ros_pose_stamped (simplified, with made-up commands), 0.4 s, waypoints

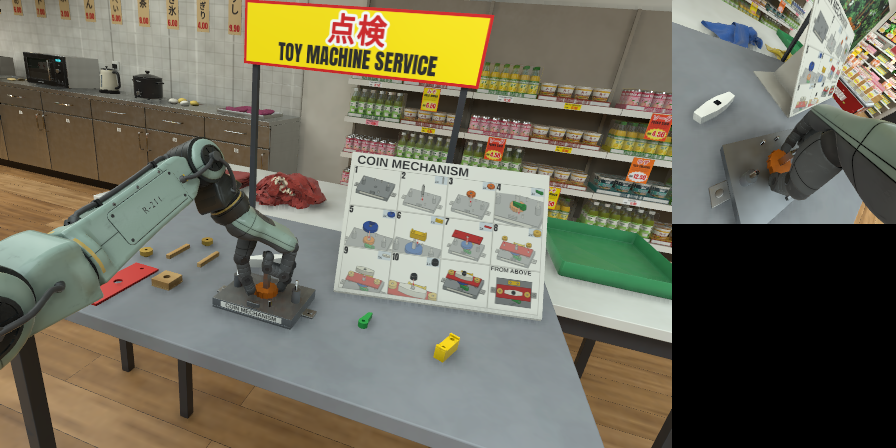R 583 -38 39, 0 1 -100, 68 -73 0, 23, tips 19 27 149, 20 84 150, 8 54 76, -14 51 67. Base. Camera 13 -368 419, 88 32 -35, 38 -92 10
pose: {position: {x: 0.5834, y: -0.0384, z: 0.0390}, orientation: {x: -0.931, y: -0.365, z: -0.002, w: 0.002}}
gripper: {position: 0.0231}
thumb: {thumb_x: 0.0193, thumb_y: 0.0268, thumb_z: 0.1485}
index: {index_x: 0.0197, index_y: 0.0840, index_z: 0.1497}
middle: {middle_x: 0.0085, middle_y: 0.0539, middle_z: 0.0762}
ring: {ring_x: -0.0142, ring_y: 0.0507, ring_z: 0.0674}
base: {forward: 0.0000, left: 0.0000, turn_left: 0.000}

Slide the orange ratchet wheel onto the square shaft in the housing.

pose: {position: {x: 0.5832, y: -0.0384, z: 0.0388}, orientation: {x: -0.931, y: -0.365, z: -0.002, w: 0.003}}
gripper: {position: 0.0202}
thumb: {thumb_x: 0.0193, thumb_y: 0.0272, thumb_z: 0.1486}
index: {index_x: 0.0197, index_y: 0.0835, index_z: 0.1497}
middle: {middle_x: 0.0085, middle_y: 0.0540, middle_z: 0.0763}
ring: {ring_x: -0.0142, ring_y: 0.0517, ring_z: 0.0675}
base: {forward: 0.0001, left: 0.0000, turn_left: 0.000}
